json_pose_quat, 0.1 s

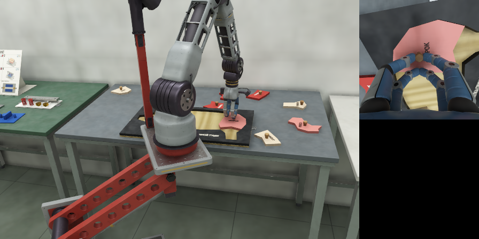R 605 278 42, -4 -1 -100, -61 -80 3, 11, tips 18 -13 146, 18 14 146, -18 5 145, -18 -5 145. Base. Camera 50 -1024 739, 20 87 -45, 97 -25 -6
{"arm": {"position": [0.605, 0.278, 0.042], "rotation": [0.012, 0.947, -0.320, -0.015], "gripper": 0.011, "thumb": [0.018, -0.013, 0.146], "index": [0.018, 0.014, 0.146], "middle": [-0.018, 0.005, 0.145], "ring": [-0.018, -0.005, 0.145]}, "base": [0.000, 0.000, 0.000]}

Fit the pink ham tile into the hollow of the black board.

{"arm": {"position": [0.605, 0.278, 0.040], "gripper": 0.005, "thumb": [0.018, -0.012, 0.145], "index": [0.018, 0.013, 0.145], "middle": [-0.018, 0.004, 0.145], "ring": [-0.018, -0.004, 0.145]}}
